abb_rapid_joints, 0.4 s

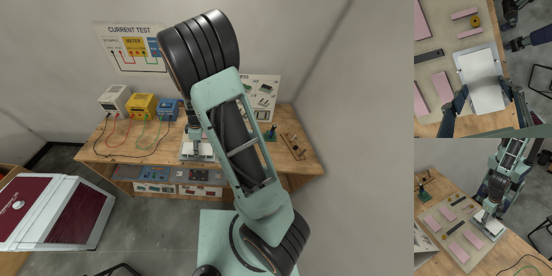R joints -45 36 -22 112 22 36 100, 435 209 61, 0 0 -100, -100 2 0, 81. Torso joints 359. Base. Camera -4 138 690, 63 3 -78, 4 -100 0
MoveAbsJ [-45.1,36.2,-21.8,111.9,22.0,35.7,100.4], vmax, fine, tool0;
g_MoveTo 81.0;
Set_torso [359.1];
Set_base [0.0,0.0,0.0];

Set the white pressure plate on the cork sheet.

MoveAbsJ [-44.7,37.0,-21.3,112.0,22.5,34.7,99.9], vmax, fine, tool0;
g_MoveTo 71.8;
